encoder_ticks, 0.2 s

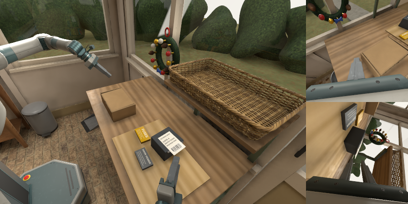R joints 18 49 16 70 -68 65 -172, 686 -587 105, 81 57 -15, 0 25 97, 32. L joints 91 48 -87 116 -117 61 47, 691 153 172, 59 -32 -74, -48 -88 0, 0. Torso joints 635. Base. Camera 427 -770 642, 46 64 -61, 83 -56 3
2252,2605,2226,2841,1279,2786,87,32,3082,2596,1058,3372,712,2747,2578,0,635,0,0,2048

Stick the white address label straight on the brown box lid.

2276,2578,2258,2827,1231,2819,90,32,3083,2596,1059,3374,713,2748,2579,0,635,0,0,2048
